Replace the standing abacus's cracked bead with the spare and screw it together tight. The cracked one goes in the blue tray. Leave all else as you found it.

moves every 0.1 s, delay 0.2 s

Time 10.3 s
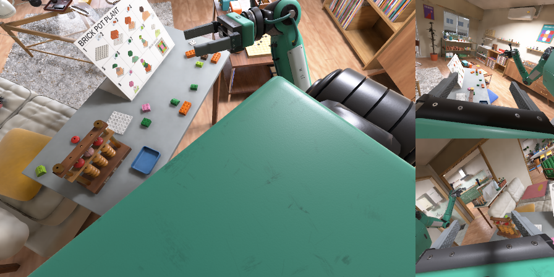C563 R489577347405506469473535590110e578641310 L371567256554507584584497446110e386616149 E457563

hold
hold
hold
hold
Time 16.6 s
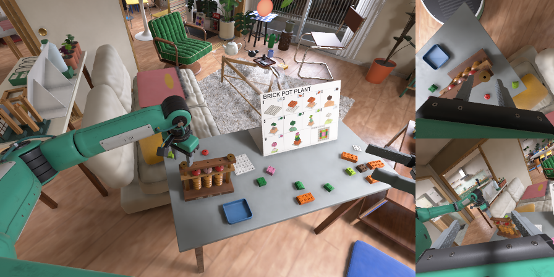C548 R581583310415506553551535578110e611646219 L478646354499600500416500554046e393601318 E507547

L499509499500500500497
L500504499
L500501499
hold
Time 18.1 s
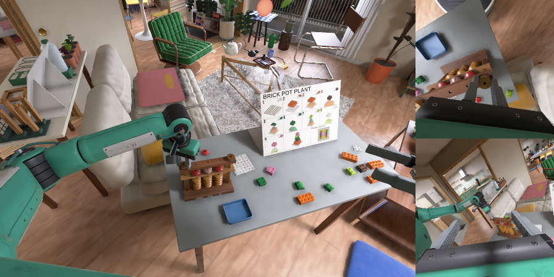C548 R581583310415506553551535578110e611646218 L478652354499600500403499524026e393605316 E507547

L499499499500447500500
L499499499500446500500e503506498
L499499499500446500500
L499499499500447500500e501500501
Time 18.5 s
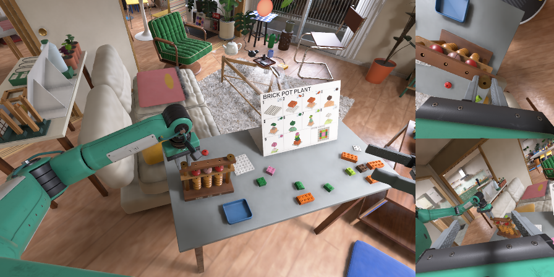C548 R581583310415506553551535578110e610646218 L478652354499600500415499447026e396612313 E507547

L499499499500447500500
L499499499500446500500e500498501
L499499499500447500500
L499499499500447500500e499497502
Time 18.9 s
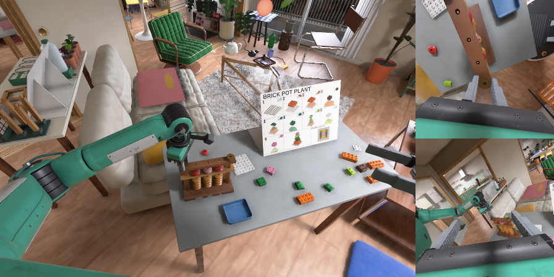C548 R581583310415506553551535578110e611646219 L478652354499600500480499402026e396613312 E507547

L499499499500446500500
L499499499500446500500e500498502
L499499499500447500500
L499499499500447500500e500497502
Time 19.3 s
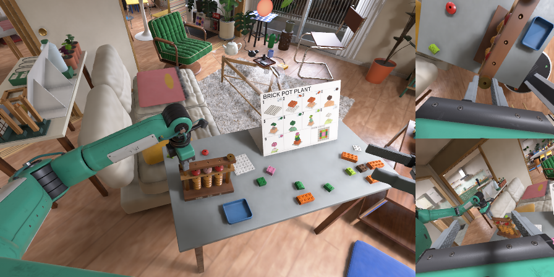C548 R581583310415506553551535578110e611646219 L478652354499600499557500418026e396613312 E507547

L499499499500447500500
L499499499500447500500e500497501
L499499499500446500500e501499501
L500499499500447500500e500498502
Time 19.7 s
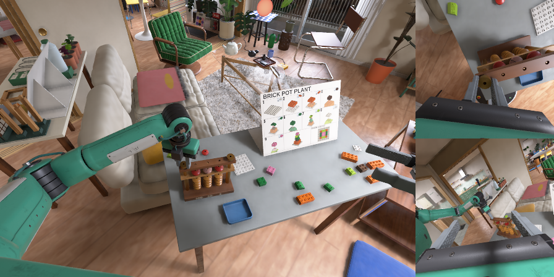C548 R581583310415506553551535578110e611646219 L478652354499600500599500483026e396613312 E507547

L500499499500446500500
L500499499500446500500e502501500
L499499499500447500500e501499501
L499499499500447500500
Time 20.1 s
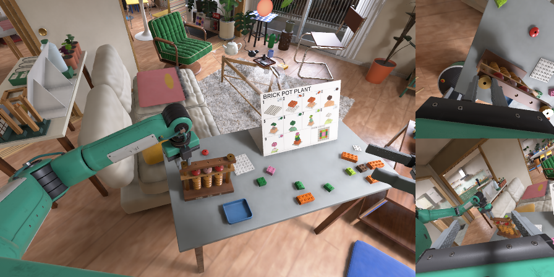C548 R581583310415506553551535578110e611646219 L478652354499600500580501560026e396613312 E507547

L499499499500450500500
L499499499500469500500
hold
hold
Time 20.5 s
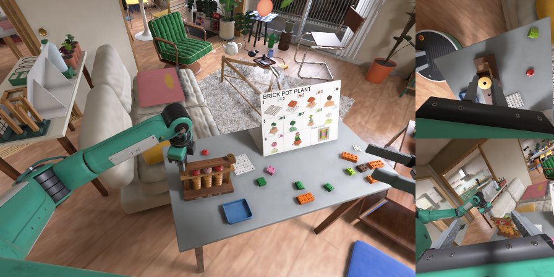C548 R581583310415506553551535578110e611646218 L478652354499600500515500599026e397616311 E507547

L500499499500500500500
hold
L499499499500500500513
hold
hold
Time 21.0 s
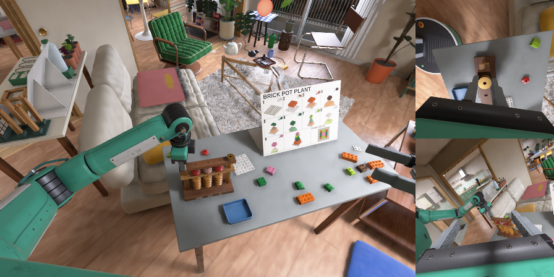C548 R581583310415506553551535578110e611646219 L478652354499600500505500600026e398617310 E507547

hold
L500499499500504500500
L500499499500523500500
L500500499500542500500
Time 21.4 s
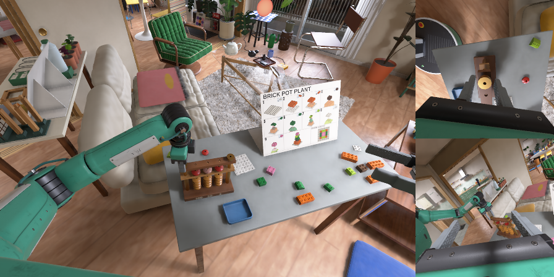C548 R581583310415506553551535578110e611646219 L478652354499600500506500600039e398617310 E507547

L499500499500551500500
L499499499500553500500
L499498499500553500500
L499499499500554500500
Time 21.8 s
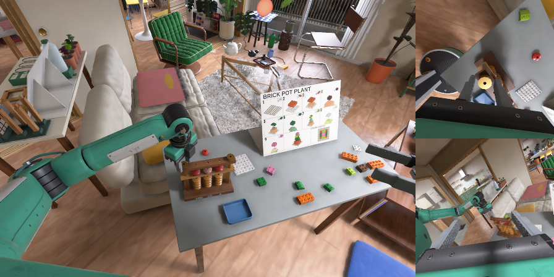C548 R581583310415506553551535578110e611646219 L478652354499600500563501578039e396612313 E507547

L500499499500553499500
L500499499500553499500
L499499499500554500500
L499499499500553500500
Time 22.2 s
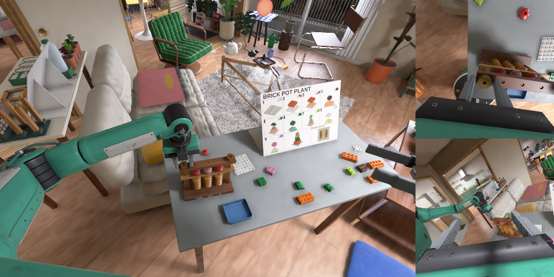C548 R581583310415506553551535578110e611646219 L478652354499600500600501509039e394605316 E507547

L499499499500553500500
L500499499500553500500
L500499499500553500500
L500499499500553499500
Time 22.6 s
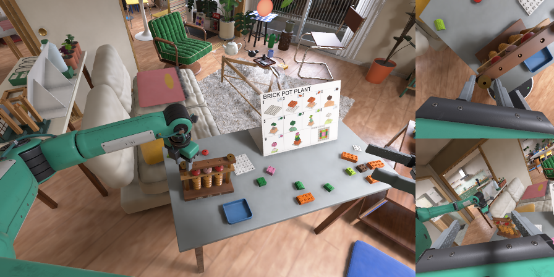C548 R581583310415506553551535578110e611646219 L478652354499600500575501434039e392600318 E507547

L499499499500554500500
L499499499500553500500
L500499499500553500500
L500499499500554500500
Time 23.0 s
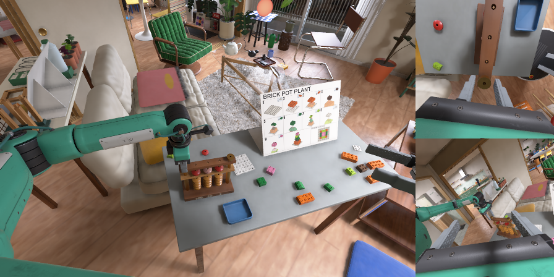C548 R581583310415506553551535578110e611646219 L478652354499600500505500400039e391594320 E507547

L499499499500554500500
L499499499500553500500
L499499499499553500500
L499499499500553500500
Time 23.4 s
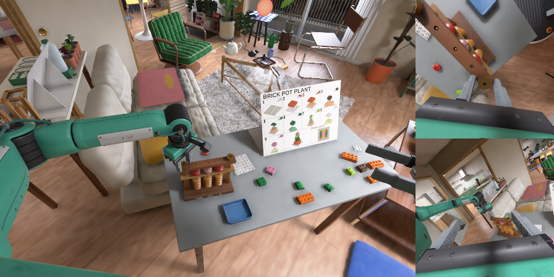C548 R581583310415506553551535578110e611646218 L478652354499600500431500427039e391590322 E507547

L500499499500553500500
L500499499500554500500
L500499499500554500500
L499500499500549500500
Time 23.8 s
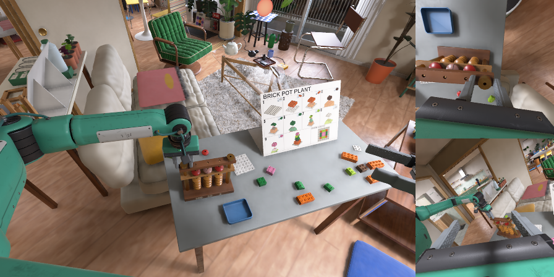C548 R581583310415506553551535578110e611646218 L478652354499600500400499499039e391586323 E507547

L499499499500531500500
L499499499500511500500
L500499499500502500500
L500499499500500500461
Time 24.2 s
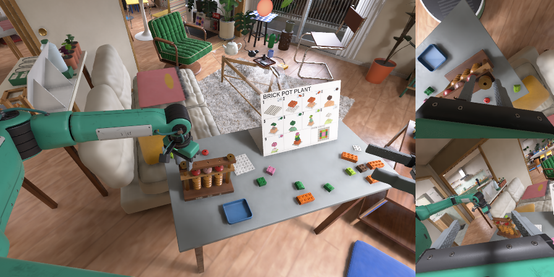C548 R581583310415506553551535578110e611646218 L477652354499600500416500554039e391583324 E507547

hold
hold
hold
L500499499500496500500
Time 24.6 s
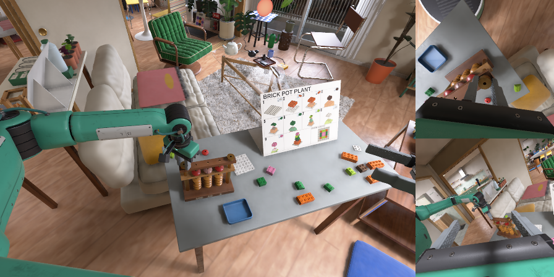C548 R581583310415506553551535578110e611646218 L478652354499600500416500554026e391583324 E507547

L500499499500478500500
L500499499500458500500
L500499499500448500500
L500499499500447500500
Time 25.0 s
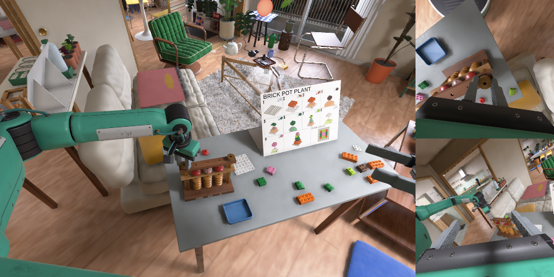C548 R581583310415506553551535578110e611646218 L478652354499600500406499534026e391583324 E507547

L500499499500446500500
L499499499500447500500
L499499499500447500500
L499499499500446500500
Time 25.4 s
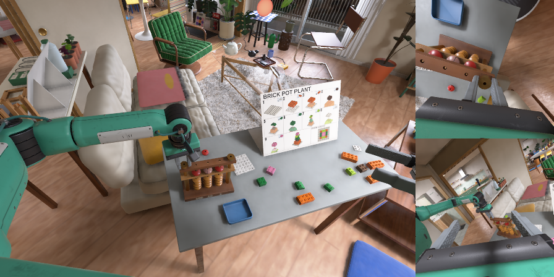C548 R581583310415506553551535578110e611646218 L478652353499600500410499456026e391588323 E507547

L499499499500447500500
L499499499500447500500
L499499499500447500500
L499499499500447500500
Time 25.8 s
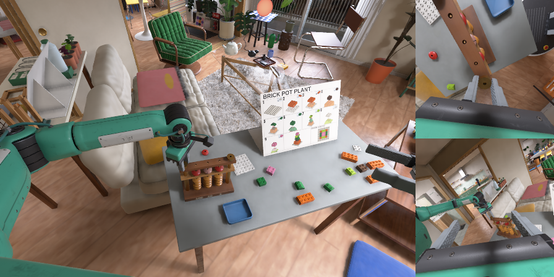C548 R581583310415506553551535578110e611646218 L478652353499600500470500405026e391592321 E507547

L499499499500446500500e502507498
L499499499500447500500
L499499499500447500500
L499499499500446500500
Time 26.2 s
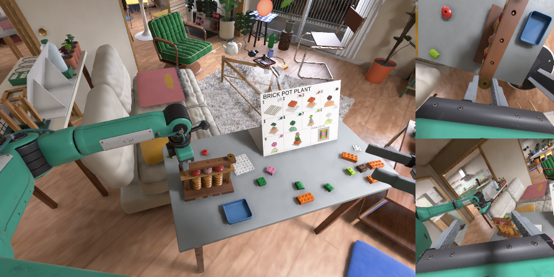C548 R581583310415506553551535578110e611646218 L478652353499600500548500412026e391596319 E507547

L499499499500447500500
L499499499500447500500
L499499499500446500500
L499499499500446500500
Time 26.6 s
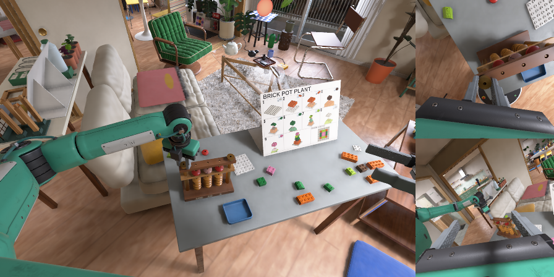C548 R581583310415506553551535578110e611646218 L478652353499600500596501473026e392601317 E507547

L499499499500447500500
L499499499500447500500
L499498499500447500500
L499498499500447500500
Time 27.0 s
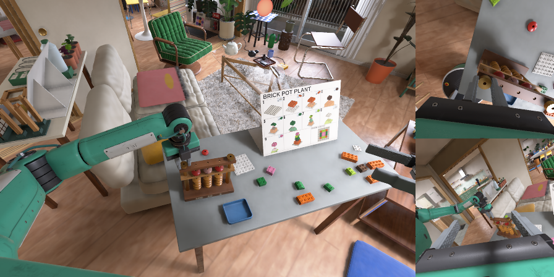C548 R581583310415506553551535578110e611646218 L478652353499600500586501551026e394607315 E507547

L499498500500446500500
L499498499500450500500
L500498499500469500500
hold
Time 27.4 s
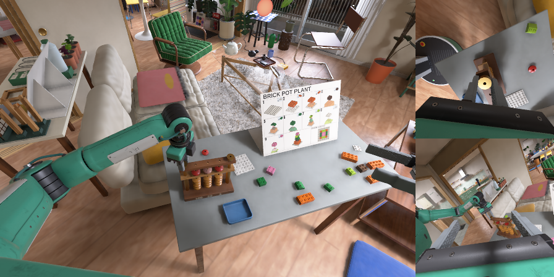C548 R581583310415506553551535578110e611646218 L477652354499600500523501597026e396613312 E507547

hold
hold
L500499499500500500513
hold
hold
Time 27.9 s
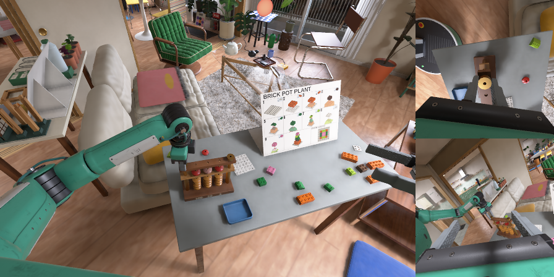C548 R581583310415506553551535578110e611646218 L478652354499600500505500600026e398616311 E507547

L499499499
L499499499500512500500
L499499499500534500500
L499499499500548500500
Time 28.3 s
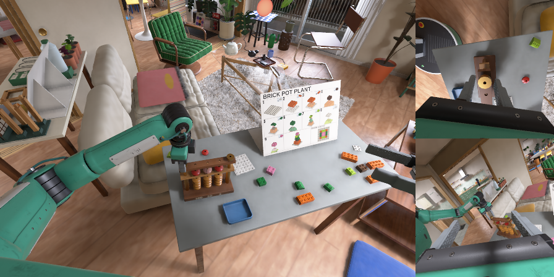C548 R581583310415506553551535578110e611646219 L478652354499600500505500600039e398616311 E507547

L500499499500553500500
L500499499500553500500
L499499499500553500500
L499499499500553499500
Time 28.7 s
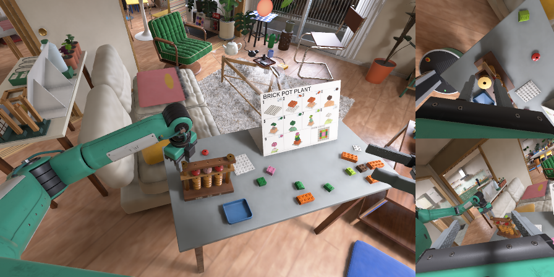C548 R581583310415506553551535578110e611646219 L478652354499600500563501578039e395610314 E507547

L500499499500553499500
L500499499500553500500
L499499499500553500500
L499499499500553500500
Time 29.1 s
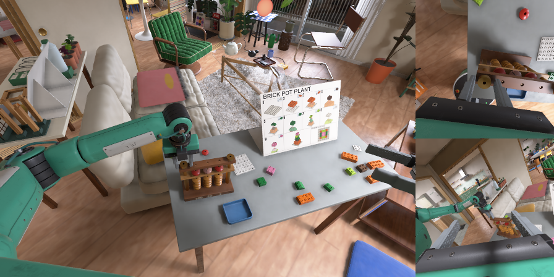C548 R581583310415506553551535578110e611646219 L478652354499600500600501509039e393604316 E507547

L499499499500554500500
L500499499500553500500
L500499499500553500500
L500500498500554500500
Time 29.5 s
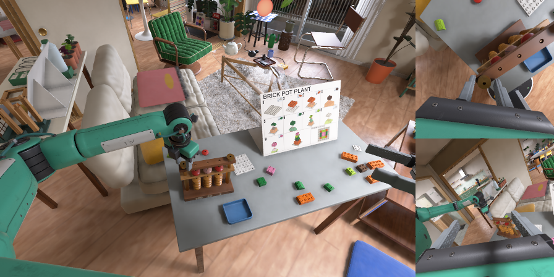C548 R581583310415506553551535578110e611646219 L478652354499600500575501434039e392598319 E507547

L499499499500553500500
L499499499500553500500
L499499499500553500500
L500499499499553500500
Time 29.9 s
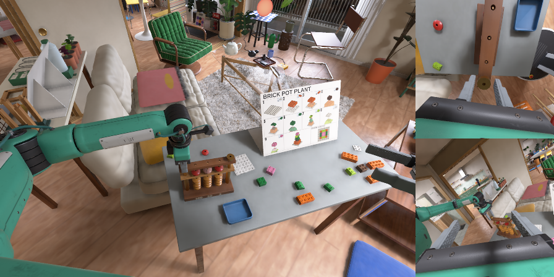C548 R581583310415506553551535578110e611646219 L478652354499600500504500400039e391593321 E507547

L500499499499554500500
L500499499500553500500
L499499499500553500500
L499499499500554500500
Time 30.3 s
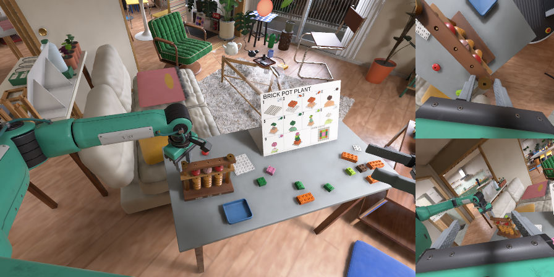C548 R581583310415506553551535578110e611646219 L478652353499600500431499428039e391589322 E507547

L499499499500554500500
L499499499500553500500
L500499499500553500500
L500499499500541500500
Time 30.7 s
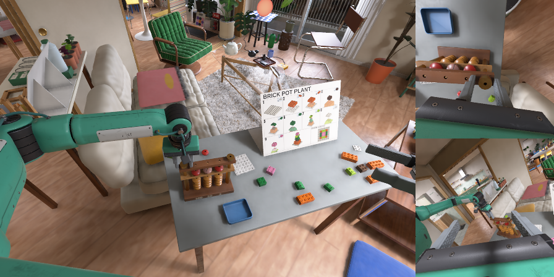C548 R581583310415506553551535578110e611646219 L478652354499600500400499500039e391585323 E507547

L499500499500519500500
L499499499500505500500
hold
L500499499500500500461
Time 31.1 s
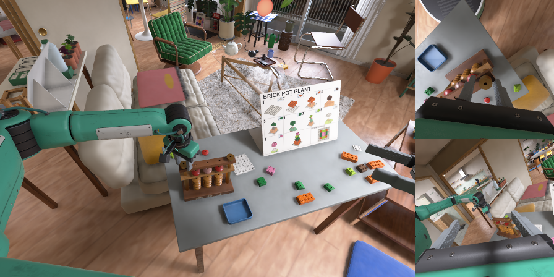C548 R581583310415506553551535578110e611646218 L478652354499600500416499554039e391582324 E507547

hold
hold
hold
L500499499500488500500
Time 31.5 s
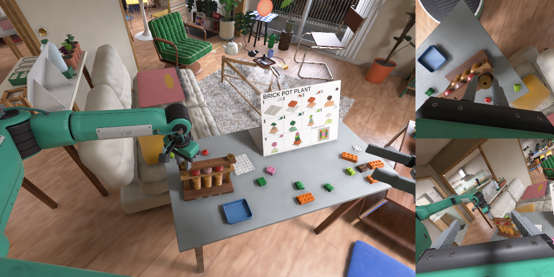C548 R581583310415506553551535578110e611646219 L478652354499600500416499555026e391582324 E507547

L500499499500466500500
L500499499500451500500
L500499499500447500500
L500499499500447500500
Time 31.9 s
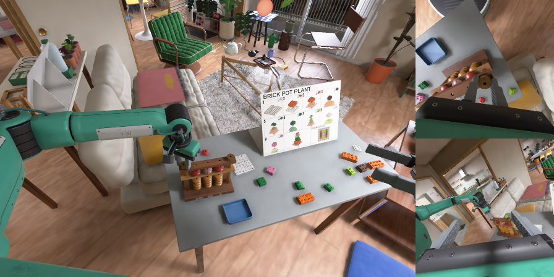C548 R581583310415506553551535578110e611646218 L478652354499600500406499534026e391583324 E507547

L500499499500447500500
L500499499500447500500
L500499499500446500500
L500499499500446500500
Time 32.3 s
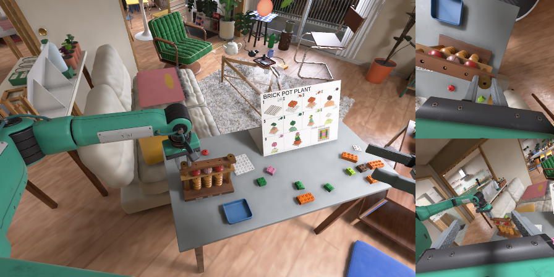C548 R581583310415506553551535578110e611646218 L478652353499600500410499456026e391587323 E507547

L500499499501446500500
L500499499501447500500
L500499499500447500500
L500499500500447500500
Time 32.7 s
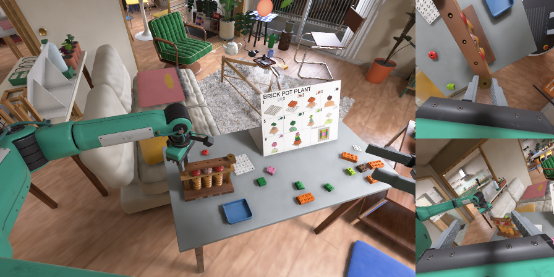C548 R581583310415506553551535578110e611646218 L478652353499600500470499405026e391592321 E507547

L500499500501446500500
L500499499501446500500e502508497
L500499499501447500500
L500499499501447500500
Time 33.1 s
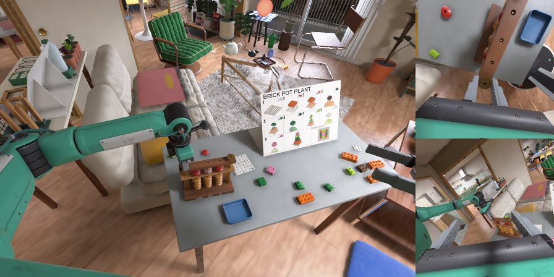C548 R581583310415506553551535578110e611646219 L478652354499600500548500412026e392597319 E507547

L500499499501447500500
L500499499501446500500
L500499499500446500500
L500499500500447500500
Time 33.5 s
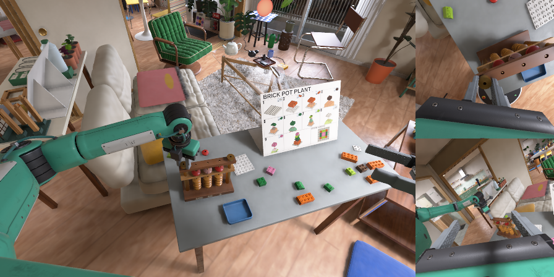C548 R581583310415506553551535578110e611646218 L478652353499600500596501473026e392601317 E507547

L499499500501447500500
L499499499501446500500
L500499499500446500500
L500499499500447500500
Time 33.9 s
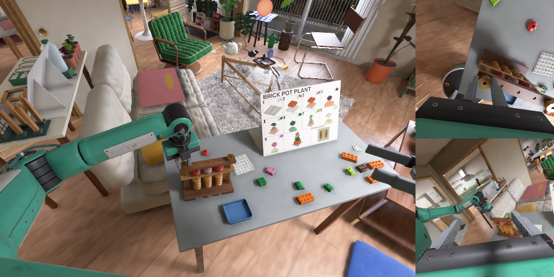C548 R581583310415506553551535578110e611646218 L478652354499600500586501551026e394608315 E507547

L499499499500447500500
L499499499500459500500
L499499499500480500500
hold
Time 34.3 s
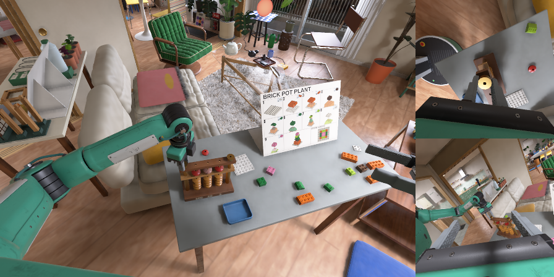C548 R581583310415506553551535578110e611646218 L478652354499600500522500597026e397614312 E507547

hold
L499499499500500500513
hold
hold
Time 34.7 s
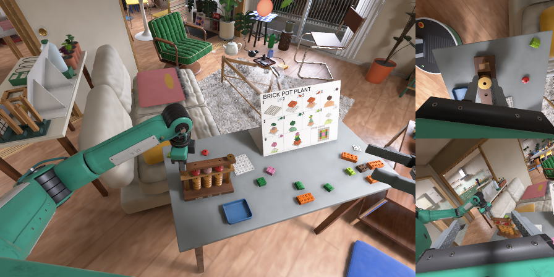C548 R581583310415506553551535578110e610646218 L478652354499600500505500600026e398616311 E507547

hold
L500499499500504500500
L500499499500523500500
L499499499500542500500
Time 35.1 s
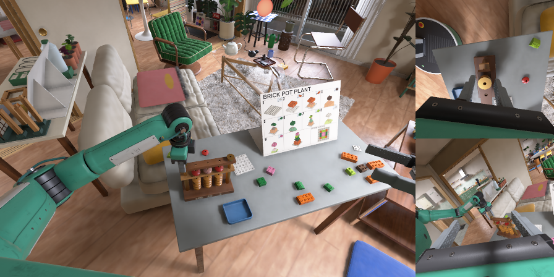C548 R581583310415506553551535578110e610646218 L478652354499600500505500600039e398616311 E507547

L499499499500552500500
L500499499500553500500
L500499499500553499500
L499499499500553500500
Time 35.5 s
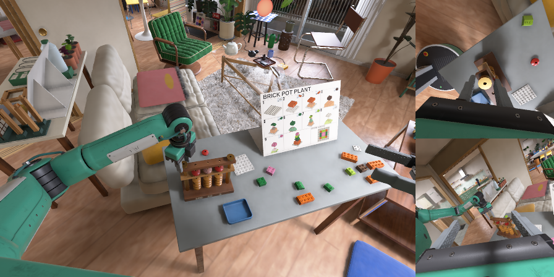C548 R581583310415506553551535578110e610646218 L478652354499600500555501584039e396611313 E507547

L499499499500553500500
L500499499500554500500
L500499499500554500500
L500499499500553499500
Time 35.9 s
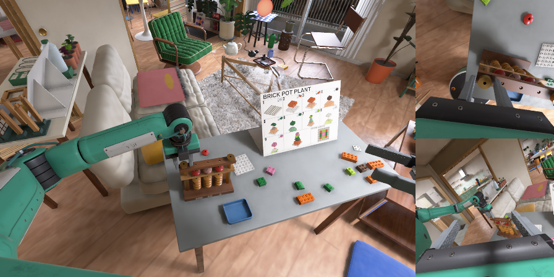C548 R581583310415506553551535578110e610646218 L478652354499600500598501519039e393605316 E507547

L499499499500553500500
L499499499500553500500
L500499499500554500500
L500499499500553500500
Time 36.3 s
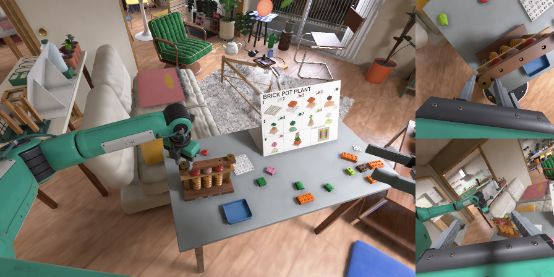C548 R581583310415506553551535578110e610646218 L478652354499600500582501442039e392599318 E507547

L499499499500553500500
L499499499500553500500
L499499499499553500500
L500499499499553500500
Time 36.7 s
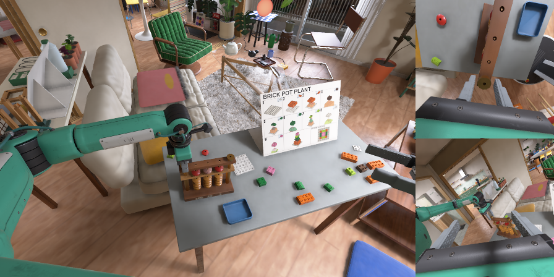C548 R581583310415506553551535578110e610646218 L478652354499600500515500401039e391594320 E507547

L500499499500553500500
L499499498500554500500
L499499499500554499500
L499499499500554500500
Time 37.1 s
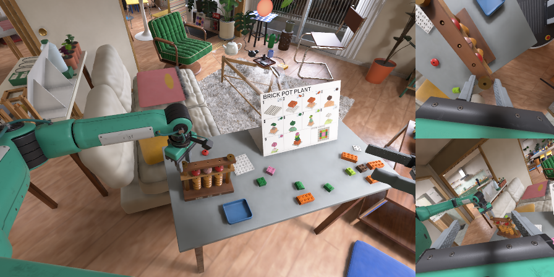C548 R581583310415506553551535578110e610646218 L478652354499600500439499421039e391589322 E507547

L500499499500553500500
L500499499500553500500
L499500499500554500500
L500499499500550500500
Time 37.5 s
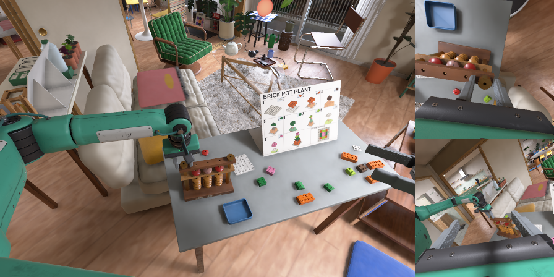C548 R581583310415506553551535578110e611646218 L478652354499600500401499489039e391585323 E507547

L500499499500531500500
L500499499500511500500
L499499499
L499499499500500500461
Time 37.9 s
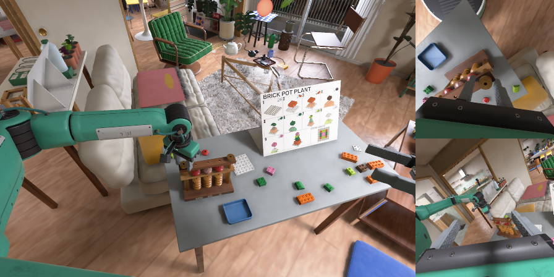C548 R581583310415506553551535578110e611646218 L478652354499600500415500553039e391582324 E507547

hold
hold
hold
L500499499500496500500
